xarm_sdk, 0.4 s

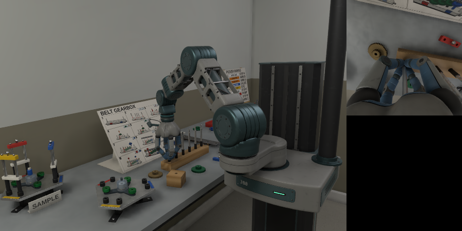R 68 -427 63, 0 0 -100, -83 56 0, 6, tips 0 -12 157, 12 0 157, 0 13 157, -13 0 157. Base. Camera 901 335 492, -74 -64 -22, -65 76 -4
arm.set_servo_cartesian([68.4, -426.5, 62.9, 179.9, 0.0, -123.9])
arm.set_gripper_position(33)
arm.move_thumb(0.0, -12.4, 156.6)
arm.move_index(12.2, 0.0, 157.1)
arm.move_middle(0.0, 12.8, 157.2)
arm.move_ring(-13.0, 0.0, 156.7)
base.move(0.0, 0.0, 0.0)

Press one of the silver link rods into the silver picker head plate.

arm.set_servo_cartesian([68.4, -426.6, 69.4, 179.9, 0.0, -123.9])
arm.set_gripper_position(0)
arm.move_thumb(0.0, 15.8, 136.3)
arm.move_index(-28.1, 0.0, 122.9)
arm.move_middle(0.0, -28.8, 121.5)
arm.move_ring(26.5, 0.0, 123.1)
base.move(0.2, 0.0, 0.0)
